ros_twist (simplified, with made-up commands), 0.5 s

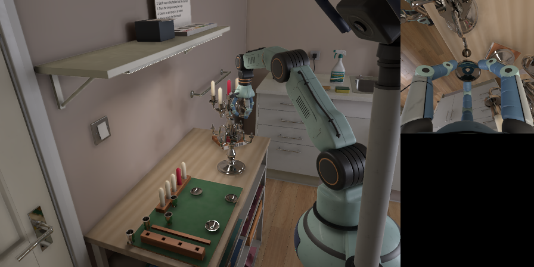R 413 -466 242, 0 4 -100, 57 -82 -3, 45, tips 0 -29 146, 27 16 146, -27 16 146. Base. Camera 82 816 775, 37 -82 -43, -92 -39 -4

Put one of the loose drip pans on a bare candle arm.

twist: {linear: {x: 0.003, y: 0.011, z: -0.001}, angular: {x: 0.00, y: 0.00, z: 0.00}}
gripper: {position: 0.031}
thumb: {thumb_x: 0.000, thumb_y: 0.000, thumb_z: 0.000}
index: {index_x: 0.000, index_y: 0.000, index_z: 0.000}
middle: {middle_x: 0.000, middle_y: 0.000, middle_z: 0.000}
cmd_vel: {linear: {x: 0.000, y: 0.000}, angular: {z: 0.000}}
